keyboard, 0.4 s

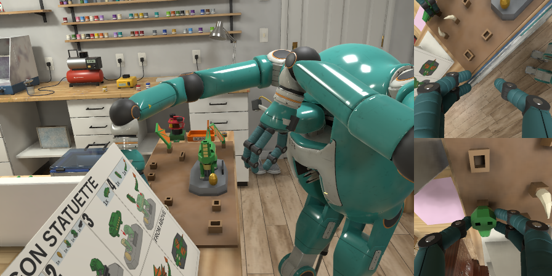R -217 439 691, -2 93 -38, 100 0 -6, 31, tips 0 -23 145, 12 25 146, -12 24 146. L 103 331 686, -37 93 -4, 73 32 61, 36, tips 0 27 145, 12 -26 147, -12 -26 147. Base. Camera 1372, -2 36 93, 100 5 0

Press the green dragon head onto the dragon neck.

R> d20 r46 w15 i2 e1 j7 x15
